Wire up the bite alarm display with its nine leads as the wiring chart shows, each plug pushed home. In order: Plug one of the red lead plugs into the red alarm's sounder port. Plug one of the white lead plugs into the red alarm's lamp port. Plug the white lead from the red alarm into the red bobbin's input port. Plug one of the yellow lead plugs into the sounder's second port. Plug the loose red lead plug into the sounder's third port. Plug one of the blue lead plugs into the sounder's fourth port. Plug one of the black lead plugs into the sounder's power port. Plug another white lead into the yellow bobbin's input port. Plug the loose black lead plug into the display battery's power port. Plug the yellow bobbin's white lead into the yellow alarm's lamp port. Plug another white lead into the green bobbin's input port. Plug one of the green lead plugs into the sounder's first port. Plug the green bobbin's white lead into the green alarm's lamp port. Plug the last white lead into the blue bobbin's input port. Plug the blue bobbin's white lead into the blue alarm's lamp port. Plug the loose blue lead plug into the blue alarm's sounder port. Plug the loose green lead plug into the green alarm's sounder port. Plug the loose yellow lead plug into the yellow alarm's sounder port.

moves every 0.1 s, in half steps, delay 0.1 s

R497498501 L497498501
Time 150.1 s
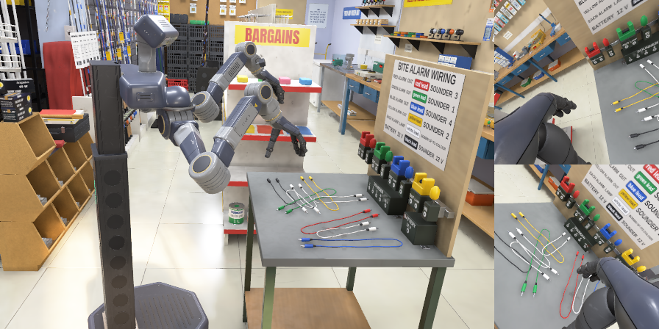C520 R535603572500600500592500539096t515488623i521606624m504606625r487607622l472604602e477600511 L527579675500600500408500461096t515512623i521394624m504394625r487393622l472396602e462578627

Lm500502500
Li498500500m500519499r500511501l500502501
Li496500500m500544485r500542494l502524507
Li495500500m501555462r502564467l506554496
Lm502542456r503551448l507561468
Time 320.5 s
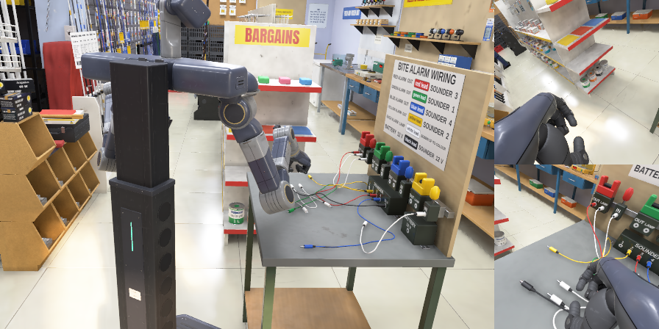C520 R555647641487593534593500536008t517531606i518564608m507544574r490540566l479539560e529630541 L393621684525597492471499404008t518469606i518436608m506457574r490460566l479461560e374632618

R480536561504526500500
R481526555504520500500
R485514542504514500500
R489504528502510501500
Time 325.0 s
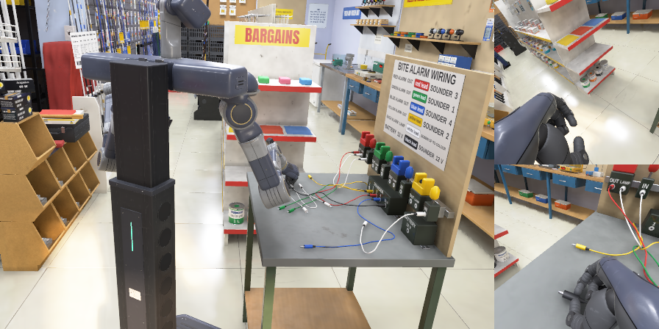C520 R549664665487587548597500526001t518534607i519556609m507544567r490540560l479541554e528632555 L393620684525597492471499404008t518469606i518436608m506457574r490460566l479461560e374632618

R499468497r500502500l500500501
R500480500t500503499m500500502l500499501
R500492500r500500501
hold
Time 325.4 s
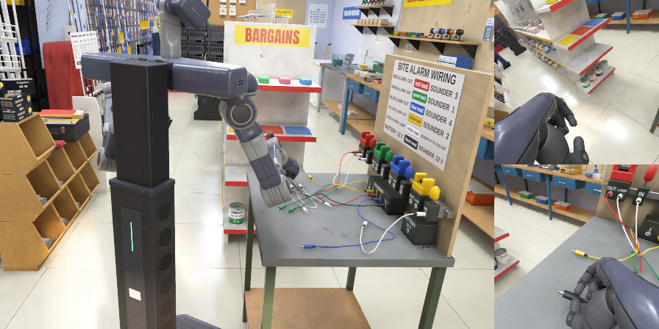C520 R549659665487587548597500526001t518534606i518556609m507544567r490542559l478541554e529631556 L393620684525597492471499404008t518469606i518436608m506457574r490460566l479461560e374632618

hold
hold
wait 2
R506494487500502500500t501505497i501495497
R513486477500506500500t501508496i502492495m500500499r500500499
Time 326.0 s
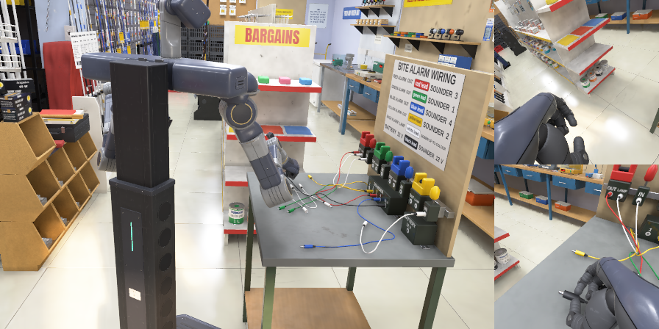C520 R549659665487587548597500526001t517534606i518556609m507544568r490541560l478540554e529631556 L393620684525597492471499404008t518469606i518436608m506457574r490460566l479461560e374632618

R524478463502510501500t501510495i502490494m500500497r499501498l500501498
R533472447501516503500e487506472
R543470432499522502500m500500497r500501498l500501498e483506470
R547470423499528502500t501511495i502489494m500501498r500501498e473510472
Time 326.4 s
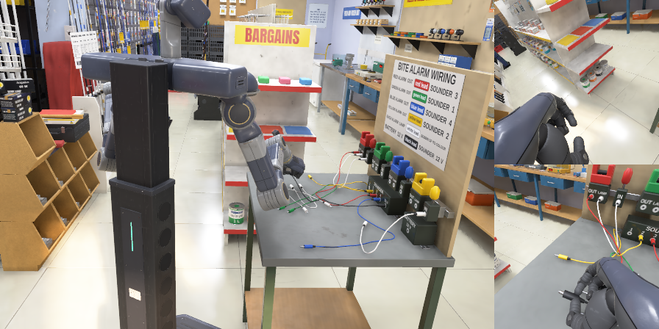C520 R556653655491586550599501516001t518534606i518556608m507544565r490542558l478541553e526633551 L393620684525597492471499404008t518469606i518436608m506457574r490460566l479461560e374632618

R549474419499532502500t502513493i503487492l500500499e467512476
R550478417498534504500t502515492i503486491e465510479
R550480415500536504500t502517490i504484489e467508485
R550480415501536503500t502519489i504483488e475508488
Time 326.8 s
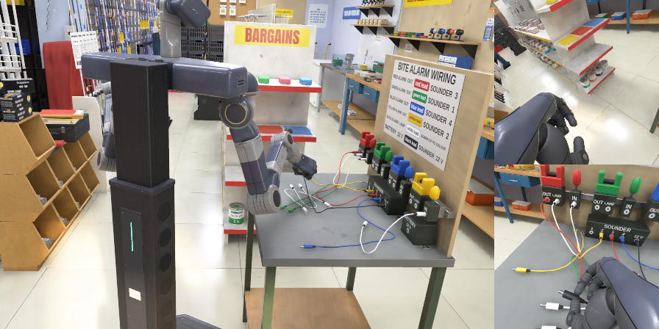C520 R567648638501586550600503492001t518534607i519556609m507545563r490543556l478541551e519635545 L393620684525597492471499404008t518469606i518436608m506457574r490460566l479461560e374632618

R548480416499536502500t503521487i505481486m500500499e483506490
R548480416498536504500e490502493
R550480417500536504500e496500494
R550480415501534503500t502519488i504482488r500500499l501501499e504498491
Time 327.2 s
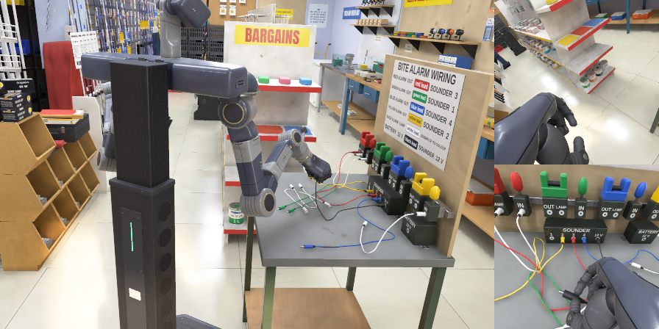C520 R577644621512586549595505468001t518534607i518556609m507545563r490543556l478541551e514636543 L393620684525597492471499404008t518469606i518436608m506457574r490460566l479461560e374632618

R550480415501534503500t502517489i504484489
R550480417501536503500t501513493i502488493m500501499r500501499l500501499
R549480419501536503500t501510494i502490494
R549480419501536503500e528488487
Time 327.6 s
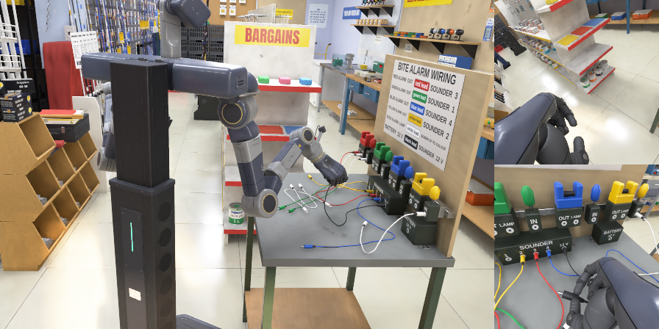C520 R590639601524586545580508441001t518535607i522556609m507545562r490543555l478543550e515636541 L393620684525597492471499404008t518469606i518436608m506457574r490460566l479461560e374632618

R550480417502536501500m500500501e532486484
R550480417502536501500
R549480419501536503500
R549478419501536503500
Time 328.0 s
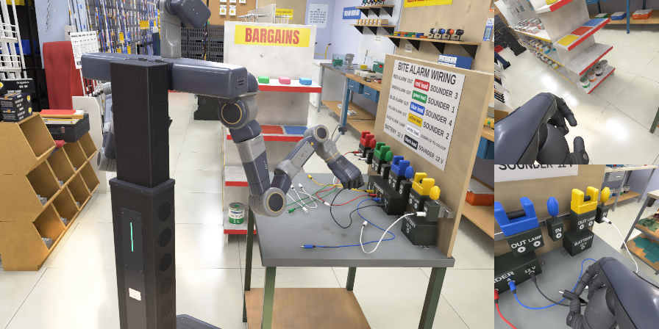C520 R602635582534586538561510421002t517534607i518556609m507546562r490544555l478543550e521633538 L393620684525597492471499404008t518469606i518436608m506457574r490460566l479461560e374632618

R549480419502534501500
R548484421502534501500e535478486
R547496427502534501500e531480486
R544514434502530501500e519486491
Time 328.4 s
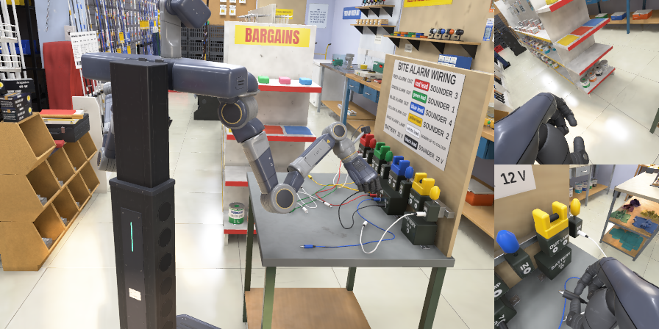C520 R612631567541586530541512410002t517534607i518556609m507546563r490544555l478543550e529629536 L393620684525597492471499404008t518469606i518436608m506457574r490460566l479461560e374632618

R540538448502526501500t501511494i502489493l501499501e505496498
R537560458503524499500t501510495i502490494e498502504
R535578468503522499500t502512494i503489493e493506506
R531586472501518498500t502514492i503487491e495506506
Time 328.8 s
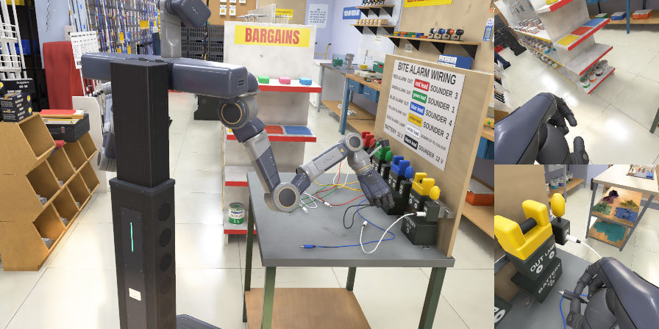C520 R623642553546586522519515403002t517534607i518556609m507546563r490544556l478542551e531628535 L393620684525597492471499404008t518469606i518436608m506457574r490460566l479461560e374632618

R525580479500516500500t502516491i503485490
R521568483500514500500t503518489i504483488
R517548488501510498500t503520488i504482487
R509530491t503521487i504481486
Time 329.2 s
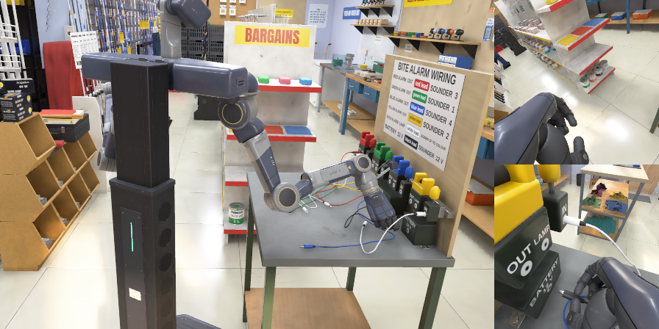C520 R629658549548586517507515401001t518534607i519556609m507546563r490544556l478542551e531628537 L393620684525597492471499404008t518469606i518436608m506457574r490460566l479461560e374632618

R503512495500502500500t503519488i504482487
R499504497t502514492i503486491m500500499l500500499
Rt501510495i502490494
hold
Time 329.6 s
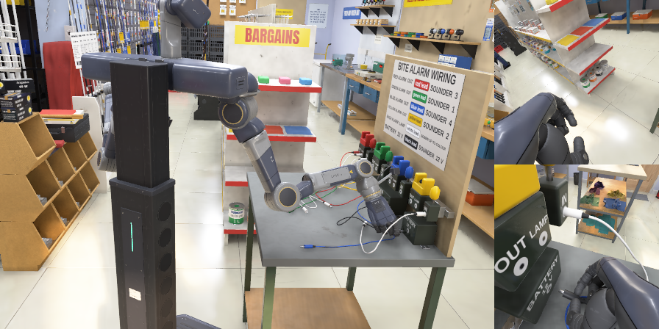C520 R630661548549586516506515401001t518534607i518556609m507546562r490544555l478542551e532628538 L393620684525597492471499404008t518469606i518436608m506457574r490460566l479461560e374632618

hold
Rm500500501
R497496501
hold
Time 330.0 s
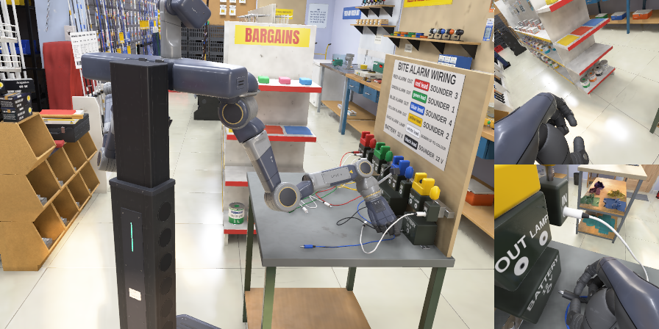C520 R630661548549586516506515401001t518534607i519556609m507546562r490544555l478542550e532628538 L393620684525597492471499404008t518469606i518436608m506457574r490460566l479461560e374632618

hold
hold
R503500499501500503500
R505498498501498507500
R510498498499498511500
